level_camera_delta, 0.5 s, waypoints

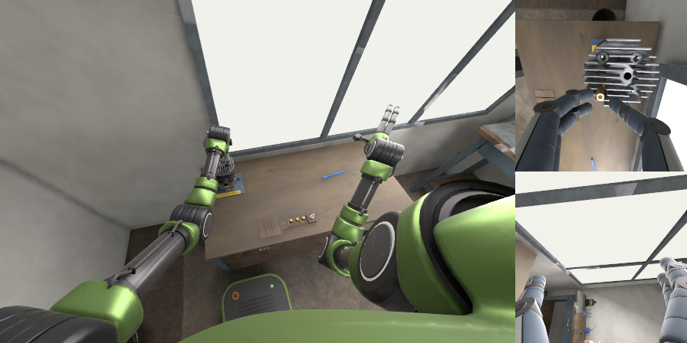R 487 494 561, 46 0 89, 0 -100 0, 126, tips 0 -87 139, 12 86 140, -12 85 140. L -161 732 583, 0 100 -5, -15 5 99, 22, tips 0 20 145, 12 -19 146, -12 -19 147. Base. Camera 1029, 0 82 57, 100 0 0

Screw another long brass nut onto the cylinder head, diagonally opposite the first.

R500500500500500500499t500500500i500501499m500500499 L501464500500500500501t500500500i500499499m500500500
